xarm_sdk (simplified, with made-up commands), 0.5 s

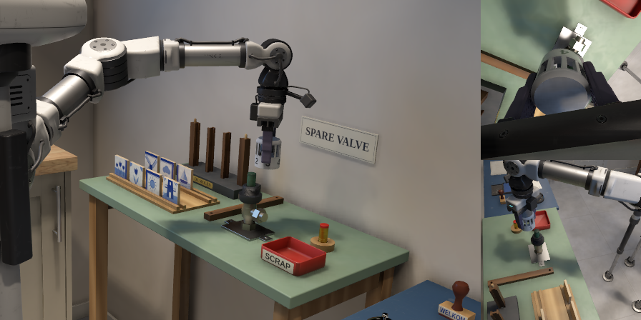R 807 -222 185, 0 -1 -100, -95 -31 1, 56. Camera -400 -751 521, 87 43 -26, 46 -89 6
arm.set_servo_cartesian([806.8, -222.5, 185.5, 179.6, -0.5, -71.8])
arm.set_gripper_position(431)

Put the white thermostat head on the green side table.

arm.set_servo_cartesian([857.3, -280.0, 102.7, 179.7, -0.4, -72.8])
arm.set_gripper_position(355)
